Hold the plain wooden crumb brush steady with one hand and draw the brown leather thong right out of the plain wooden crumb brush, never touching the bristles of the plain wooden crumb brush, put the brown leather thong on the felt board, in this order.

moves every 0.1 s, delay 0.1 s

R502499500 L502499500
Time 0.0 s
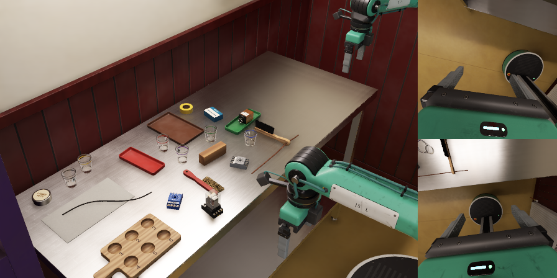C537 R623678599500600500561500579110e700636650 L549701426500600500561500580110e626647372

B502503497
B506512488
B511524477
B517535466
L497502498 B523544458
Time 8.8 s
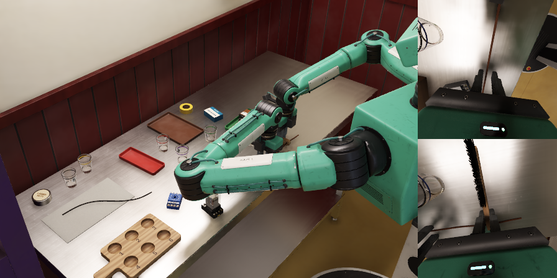C537 R567754591500600501566499575011e650673624 L548754557500600500575500434019e490705484

hold
hold
hold
hold
L499498497
L496496493
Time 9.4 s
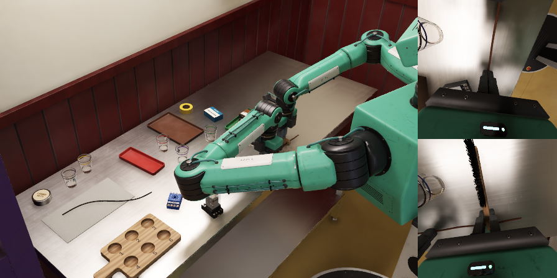C537 R567754591500600501566499575011e650673624 L548754556500600500575500434001e490705484

L490494486
L485492481
L482490478
L482488476
L481487476
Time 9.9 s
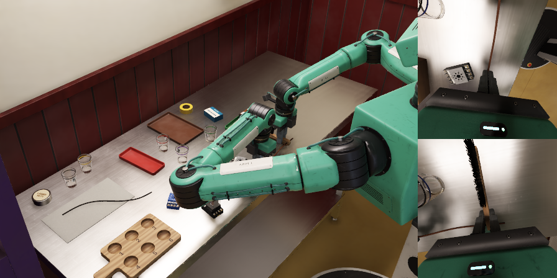C537 R567754591500600501566499575011e650673624 L540750547500600500575500434001e488702472

L481487477
L482487478
L484487479
L488490484
L493493490
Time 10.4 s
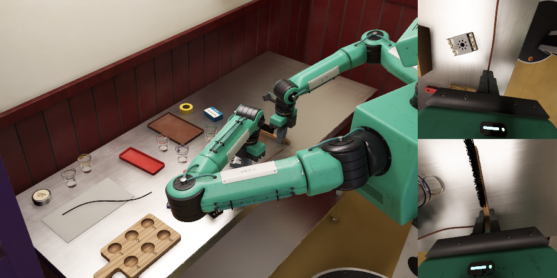C537 R567754591500600501566499575011e650673624 L530744536500600500575500434001e487694454

L498496496
hold
L501499500
hold
R501499500500500500519
L502495500500499500500
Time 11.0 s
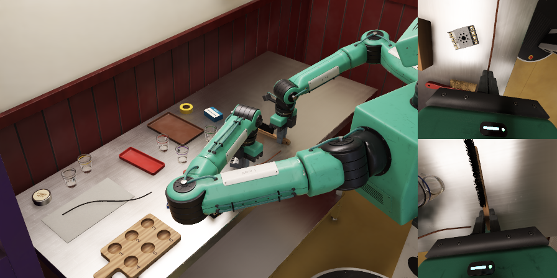C537 R567754591500600501566499575011e650673624 L528743534500600500575500434001e487692450

L502489501
L503481502500497501500
R502498499 L504473503500496501500
R502493499 L505463504500495502500
R501486500 L506456505500493502500e496486518
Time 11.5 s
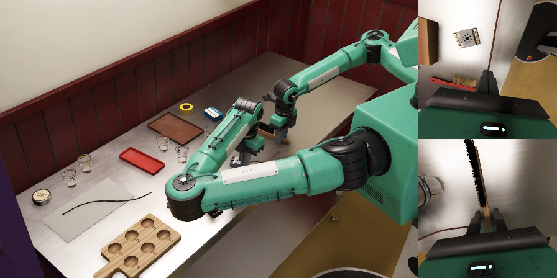C537 R567753591500600501566499575030e650673624 L529735535499600500577501437001e487691453

R501474500 L506451506500492502500
R501463500 L506448506500492502500e496478521
R502458500 L505447505501492502500e497467517
R504457501e503489500 L502447504501492502500e499459511
R512459504e513480502 L496450502501491502500e502457503
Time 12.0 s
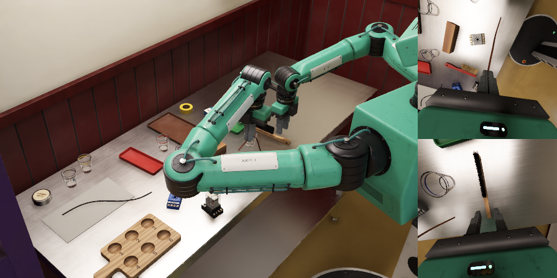C537 R567738591500600501566499575030e652665625 L531709538496600501586504448001e485679462

R521463508e522475504 L490452500501490502500e504459495
R532471512e533482508 L482457496501490502500e505468488
R542481515e542491511 L474464492501490503500e505478483
R545488517e545496511 L466474489501490503500e505487477
R543491517e543498508 L460481486502490502500
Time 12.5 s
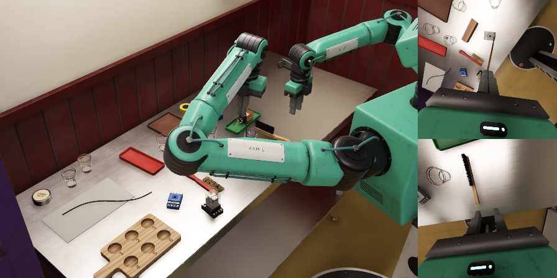C537 R581721596500600501566500575030e667656628 L523685537491600502593509465001e487660458

R533494512 L455489483502490502500
R521497507 L453495482501491503500
R510498503 L451499482501492503500
L451500482501492503500
L452501481501492503500
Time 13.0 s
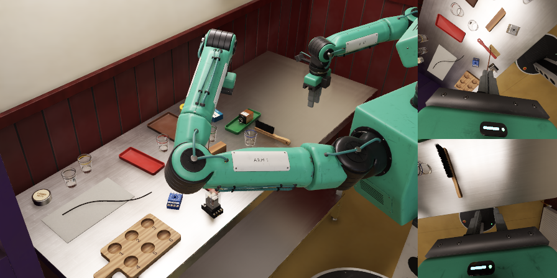C537 R595719601500600500566500575030e683655630 L498679528488599502598513482001e489663443

L453501481502493502500
L452501481502493502500e504506485
L452502482501492503500e504503487
R502500500 L452502482501492503500
L452501482502492503500
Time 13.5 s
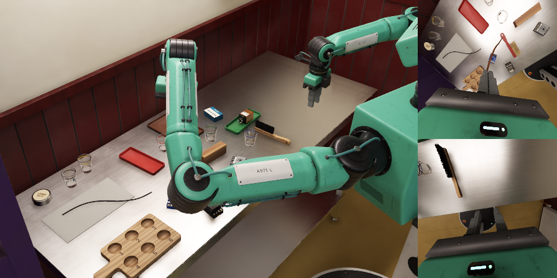C537 R595718601500600501566499575030e683655630 L471680518484599503599516497001e491667434

L453503482502492503500
L455506483502493503500
L459511484502493503500
L463515486501493503500
L469521488501493503500
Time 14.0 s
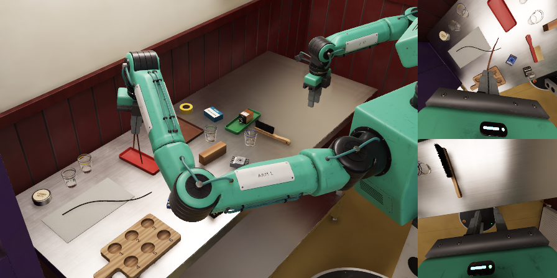C537 R595719601500600501566499575030e683655630 L445684509481598504598519512001e492670430

L475525490502493503500
L479528491502494502500
L482529491501496502500
L484528491501497502500
L484526490
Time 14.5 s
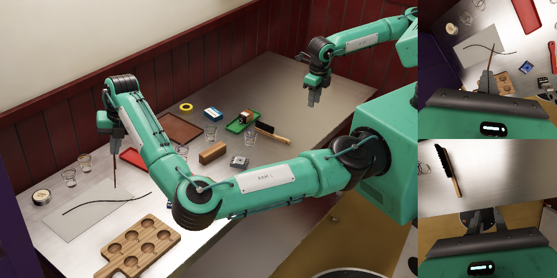C537 R595719601500600501566499575030e683655630 L430698504477597504595521523001e493673427

L483524489
L482522488
L480521488
L480520488
L480519489
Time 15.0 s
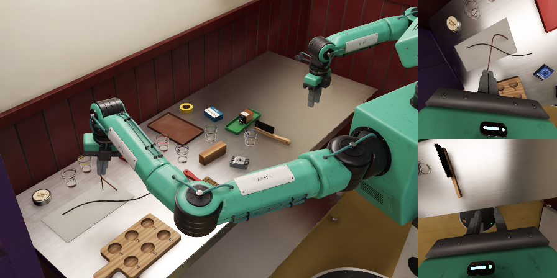C537 R595719601500600501566499575030e683655630 L420712498477597505594522525001e494675426

L479519490
L479520490
L479520490
L480521490
L481522491
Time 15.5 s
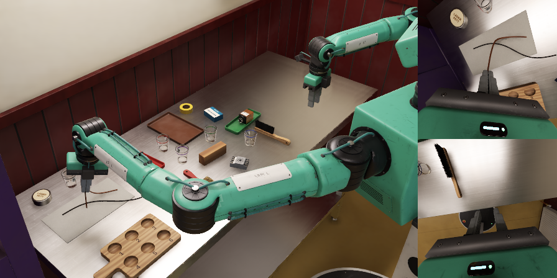C537 R595719601500600501566499575030e683655630 L407724492477597505594521525001e492676429

L482522492e494501515
L484522494e494502516
L486523494e494504515
L488524495e495506516
L490523496e495507516
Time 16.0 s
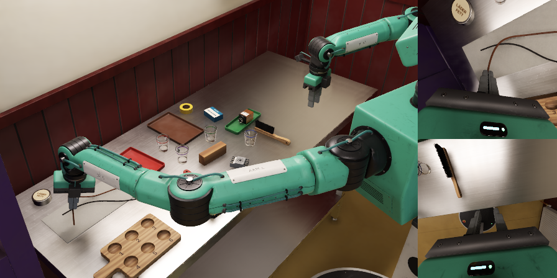C537 R595719601500600501566499575030e683655630 L397738489477597505594521525001e490678436

L493522496e496507514
L495519497e496506513
L497515498
L499510500
L500506499
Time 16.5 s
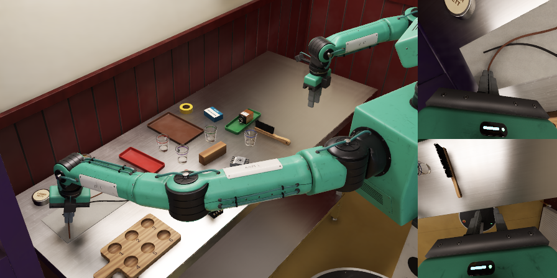C537 R595719601500600500566499575030e683655630 L393750487477597505594522525001e488681442

L501502499
hold
hold
L501498500
hold
L502498500500499500515
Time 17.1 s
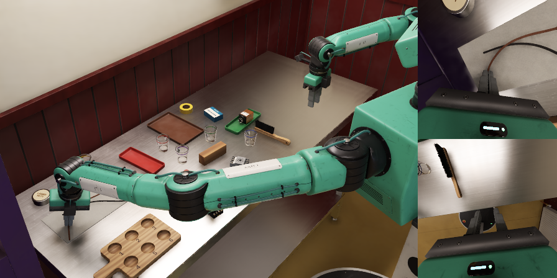C537 R595719601500600501566499575030e683655630 L392752487476597505594522525001e488682443

hold
hold
hold
L501496500
L502491500
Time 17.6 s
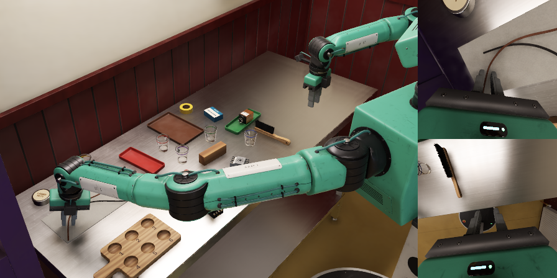C537 R595719601500600501566499575030e683655630 L392752487477597505594522526015e488682443

L504482500
L505472499
L507466499500500500529
L509464499
L512464499
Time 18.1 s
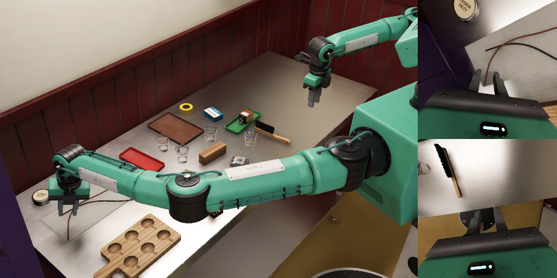C537 R595719601500600501566499575030e683655630 L394739487476597505594522526039e489679439

L517464498
L521464498
L524466498
L523472498
L517481498
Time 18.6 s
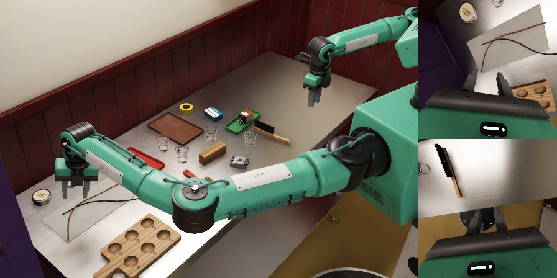C537 R595719601500600500566499575030e683655630 L404721486476597504594522526044e492676429

L510489500
L504495500
L502498500
hold
hold
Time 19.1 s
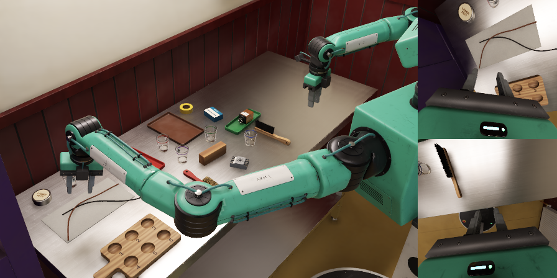C537 R595719601500600500566499575030e683655630 L407717486476597504594522526044e494676426

hold
hold
hold
L502498500
hold
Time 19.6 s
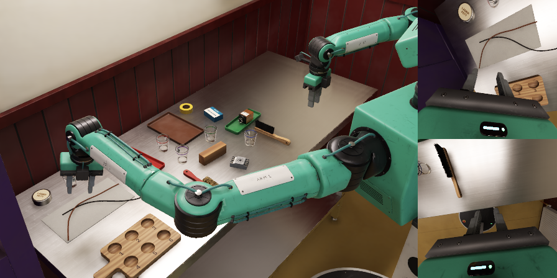C537 R595719601500600501566499575030e683655630 L407717486476597504594522526044e494676426

hold
hold
hold
hold
hold
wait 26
done
